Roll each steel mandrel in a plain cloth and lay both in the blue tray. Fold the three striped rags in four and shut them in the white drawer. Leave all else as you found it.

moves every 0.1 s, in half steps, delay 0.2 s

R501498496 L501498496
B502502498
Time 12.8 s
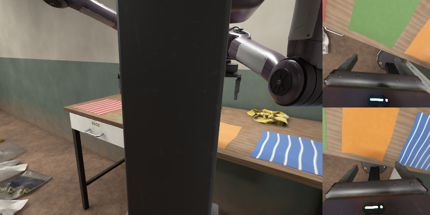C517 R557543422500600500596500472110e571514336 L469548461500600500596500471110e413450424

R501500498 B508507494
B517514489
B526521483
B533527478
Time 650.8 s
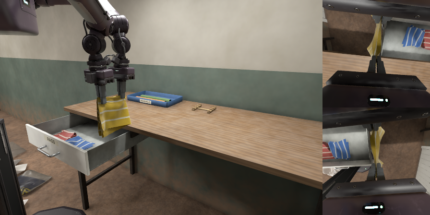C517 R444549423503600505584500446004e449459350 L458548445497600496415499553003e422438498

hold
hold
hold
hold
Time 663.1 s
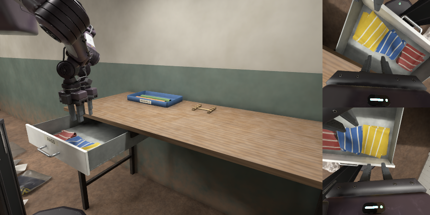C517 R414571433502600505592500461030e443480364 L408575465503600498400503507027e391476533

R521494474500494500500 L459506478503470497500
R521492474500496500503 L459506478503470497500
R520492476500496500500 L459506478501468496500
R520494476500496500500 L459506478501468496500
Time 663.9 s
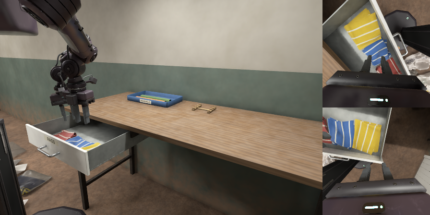C517 R424568422502600505595500468033e444473350 L391578456508600504408509461027e385489526

R520494476500494500500 L459506479501470496500
R518494475 L459506479501470496500e475530471
R520492476500496500503 L459506479503470497500e474532468
R520494476500496500500 L459506479503470497500
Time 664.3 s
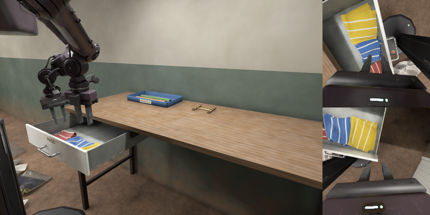C517 R429567417502600505596500472033e443469345 L382580451509599507421512440027e380497520

R520494478498496499500 L461508480501470496500
R516494481498496499500 L463514479501472496500e454530475
R513494484500496500500 L467520480503478497500e458526477
R509496488 L472530483503486497500
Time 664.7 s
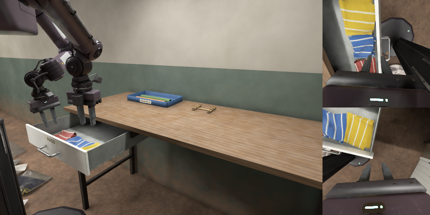C517 R434566411502600505597500475036e442465340 L374582446509599511437515424027e371504513

R504498495 L479540483504492495500
L485546483504496495500
L487550484505500498500
L487552484505502498500
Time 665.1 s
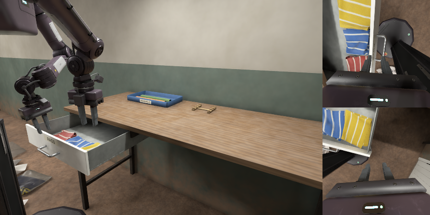C517 R435565409501600505597500476036e442464338 L369589442510598516445519418027e372506508

L485550483503500497500
L490544487501500496500
L494542493501500498500
L498538499501500498500e519498473
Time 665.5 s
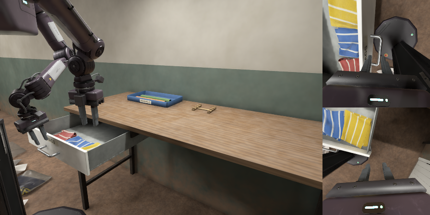C517 R436565409501600505597500476036e442464338 L366601438512597519446523419027e376507499

L502534505
L503532508
L502530507
R497498501 L500528506
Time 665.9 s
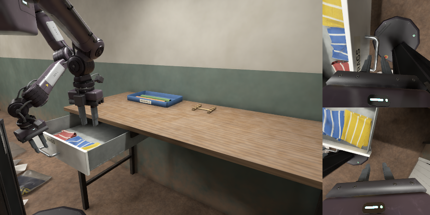C517 R436565409501600505597500476036e442464338 L367609438514597520446524419027e379507494

L500524506
L500518504
L500512504
hold
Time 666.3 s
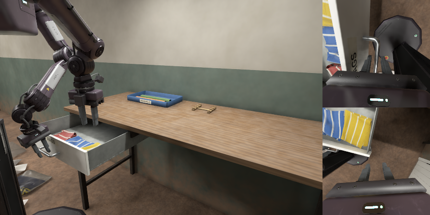C517 R436565409502600505597500476036e442464338 L367615440514597520446524419027e380507492

hold
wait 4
R497500503 L499500502
L499500504
R497498503
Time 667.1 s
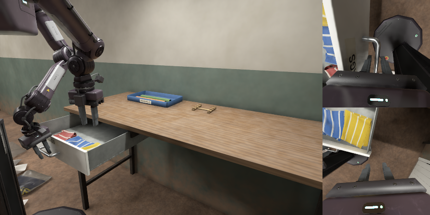C517 R436565409501600505597500476036e442465338 L367616440513597520446524419027e380507492

L497500501
hold
L498500499500500500473
hold
hold
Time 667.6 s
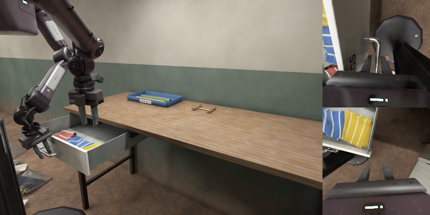C517 R435565410501600505597500476036e442465339 L367616440513597520446524419027e380507492

hold
hold
hold
hold
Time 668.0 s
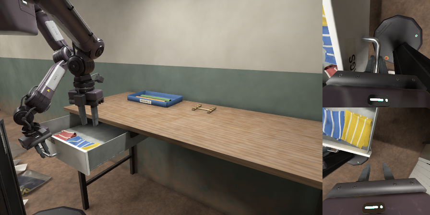C517 R435565410501600505597500476036e442465339 L367616440513597520446524419012e380507492

hold
L499498504
L500498506
L503498510
L506498513
L511498521
L516498530503502499500
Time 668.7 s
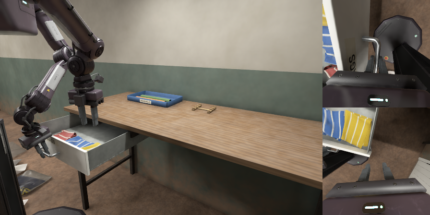C517 R435565409502600505597500476036e442465339 L367617440513597519446523419012e380507493

L523498539505502498500
R500500504 L524498542506502496500
L526498543506502496500e516488515
L527498545506502496500e516488515
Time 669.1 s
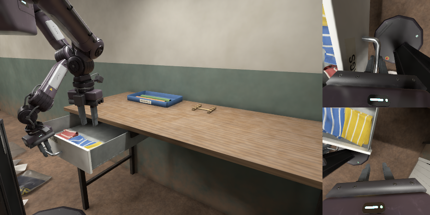C517 R435565409502600505597500476036e442465339 L369617443513597519446523419012e381506495

L528498548507502494500e514488518
L528498548509502495500e512490518
L528498548509502495500
L528498548509502495500
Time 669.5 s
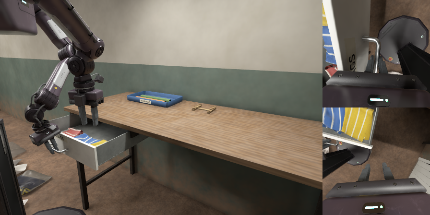C517 R436566409501600505597500476036e442465339 L374616450515596522447526420012e384503499

L530498550509502493500
L531498551509502493500
L531498551511502494500
L533498554512502492500
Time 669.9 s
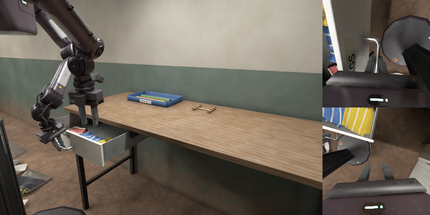C517 R436565409502600505597500476036e442465339 L379616457517595525447530421012e386502502

L533498554512502492500
L533498554513502490500
L533498552513502490500
L533498552512502492500e511492504
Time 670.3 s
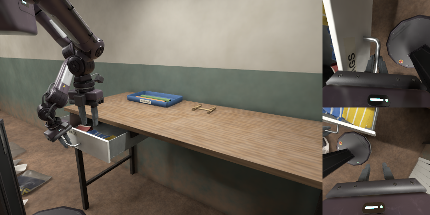C517 R436565409502600505597500476036e442465339 L383616464520593530448536422012e386501504

L533498552514502491500e510492502
L531498551514502491500e506494502
L530498548514502491500
L531498551514502491500
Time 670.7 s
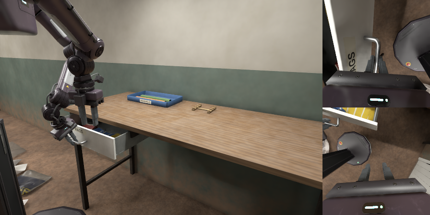C517 R436565410502600505597500476036e442465339 L389616472525589537450545426012e388499505

L531498551513502490500
L531498551513502490500
L530498548514502491500
L529498546514502493500
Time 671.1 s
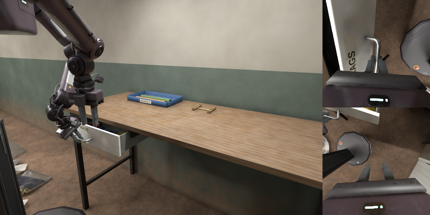C517 R436566409502600505597500476036e442465339 L394616479529585543453552429012e388499506

L526498543512502492500
L526498543512502492500
L523498539511502494500
L523498535511500494500
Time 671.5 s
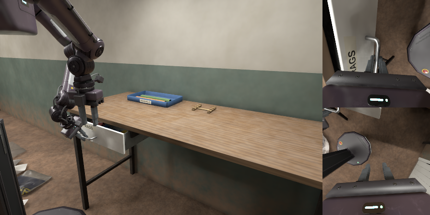C517 R436565409502600505597500476036e442465339 L397616485533581548455558432012e388499506

L520498531509500493500
L517498528507502494500
L514498525506502496500
L515498523
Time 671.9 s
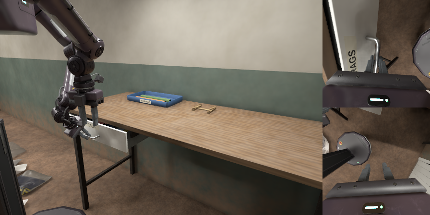C517 R436565410502600505597500476036e442465339 L400615488535578551457562435012e388499506

hold
hold
hold
hold
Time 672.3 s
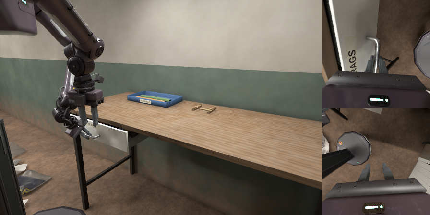C517 R436565409502600505597500476036e442465339 L400615489535578552457562435012e388499506

L512498520
L513498522
L514498525
L515498523
L515498523
L515498523
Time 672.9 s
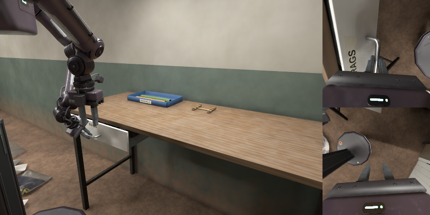C517 R436565409502600505597500476036e442465339 L401615490535578552457563435012e388499507

L515498523
L513498522
L513498522
L515498523
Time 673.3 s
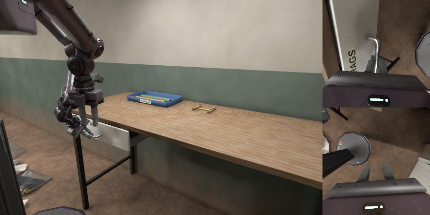C517 R436565409502600505597500476036e442465339 L402615491535578552457563435012e388498507

L515498523
L513498522
L513498522
L515498523e510496497
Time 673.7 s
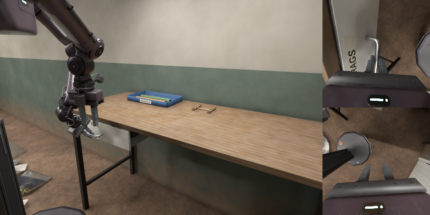C517 R436565409502600505597500476036e442465339 L403615492535578552457563435012e389498508

L515498523
L515498523
L515498523
L515498523
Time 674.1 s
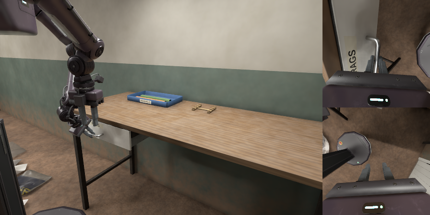C517 R436565409502600505597500476036e442465339 L403615494535578552457563435012e390497508

hold
hold
hold
L499500502500500500500
hold
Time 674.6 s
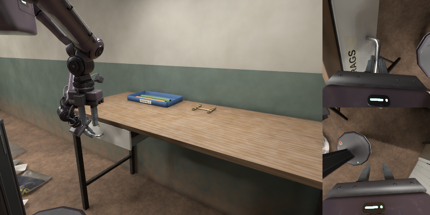C517 R435565409502600505597500476036e442465339 L403616494535578552457562435012e390497508

hold
hold
L498498499
hold
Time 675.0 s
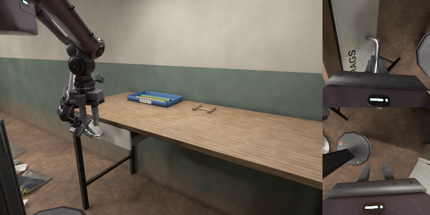C517 R436566410501600505597500476036e442465339 L403616494535578552457562435012e390497508

hold
hold
L499498502500500500507
L506498513503500499500
L513498522505500498510
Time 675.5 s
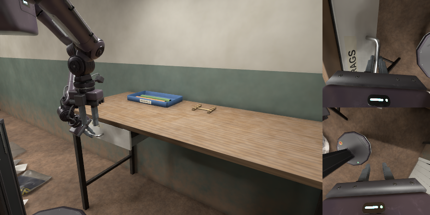C517 R436565410501600505597500476036e442465339 L403616494535578552457562435012e390497508

L513498522505500498507
L505500510503502499505
hold
L503498508
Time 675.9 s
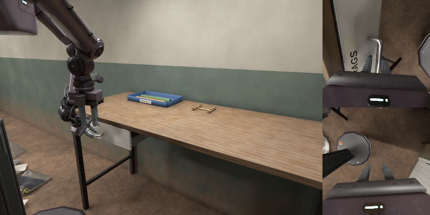C517 R436565409502600505597500476036e442465339 L404615495535577553457564436023e390497508

hold
hold
hold
L499500504
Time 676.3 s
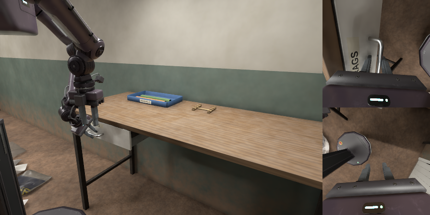C517 R436565410502600505597500476036e442465339 L405615496536577553457564437028e390497508

L499498504
L497496501
L494492498
L492484493
L486476486
L484470481500500500503
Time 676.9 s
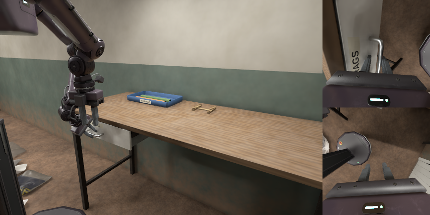C517 R436566410501600505597500476036e442465339 L404614495536577553457564437029e390497509

L483468478
L483466478500500500508
L478464479496502505500
L478458480494504509505
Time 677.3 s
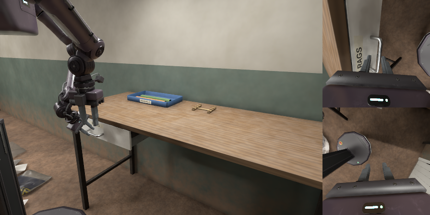C517 R436565410502600505597500476036e442465339 L401607490536577553457564437037e388496512

L478452480491508512500e493484534
L474448479488510515506e492480536
L472446478488510515500e486482540
L472446478488510515504e475486537
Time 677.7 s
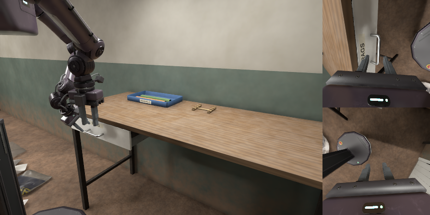C517 R436566410501600505597500476036e442465339 L396597486532583545448555435048e386493520

L472448478489510517500e473490535
L474448479489510517500e474494528
L478452480487514516500
L481456482487518516505
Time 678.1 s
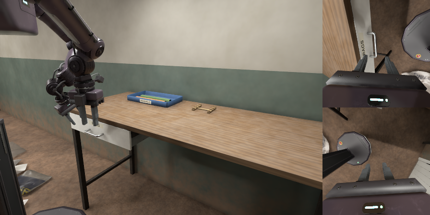C517 R436565410502600505597500476036e442465339 L392586481525590536438544435052e381491527

L485458483489520517500
L487462484489520517500
L487462484487522516500
L488462487488522515503
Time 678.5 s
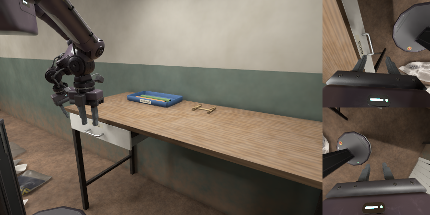C517 R436566410501600505597500476036e442465339 L388576477517596523423527442057e380486533

L488464487488520515500
L490468487489518513500
L493476491492514510500
L494484493495508507500
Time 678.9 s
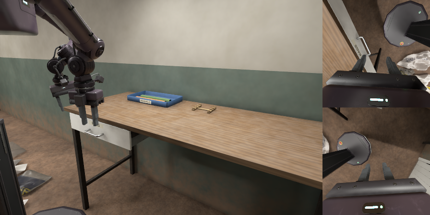C517 R436565410502600505597500476036e442465339 L386568474509599512413513453060e380479539

hold
L498496499
L497498501500500500500
hold
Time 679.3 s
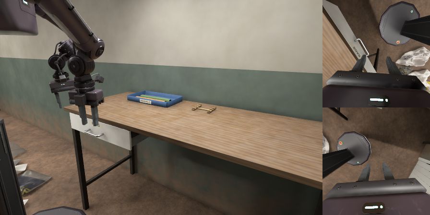C517 R436565410501600505597500476036e442465339 L385566473506599509411510456060e380478539

L498500499
hold
hold
hold
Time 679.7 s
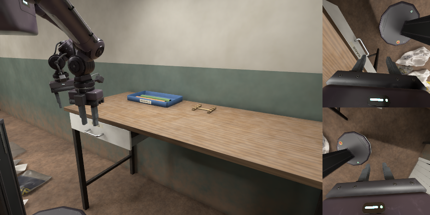C517 R436565410502600505597500476036e442465339 L385566473506599509411510456060e380478539

hold
hold
hold
hold
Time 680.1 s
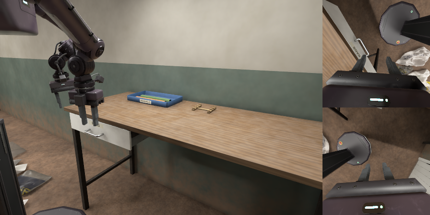C517 R436565410502600505597500476036e442465339 L385566473506599509411510456060e380478539

hold
